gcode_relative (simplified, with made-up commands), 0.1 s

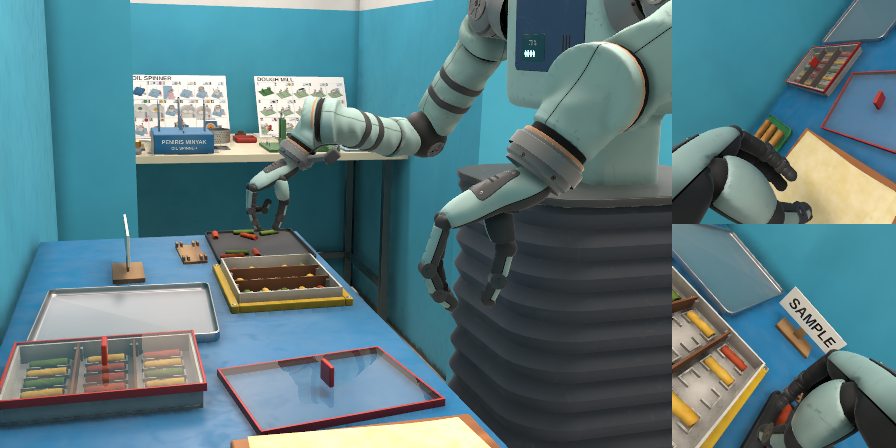R 436 -263 874, 0 1 -100, 100 0 0, 9, tips 13 24 105, 13 55 106, 6 37 62. L 387 430 963, 0 0 -100, -98 17 0, 22, tips 13 -22 105, 17 -56 105, 3 -57 105. Base. Camera 673 1021 1166, -26 -94 -22, -96 26 2

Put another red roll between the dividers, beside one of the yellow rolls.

T1 G91 G1 X0.0 Y-5.9 Z-0.8 A-0.3 B-0.2 C0.5 S8.9
T2 G91 G1 X0.0 Y0.0 Z0.0 A0.0 B0.0 C0.0 S22.2
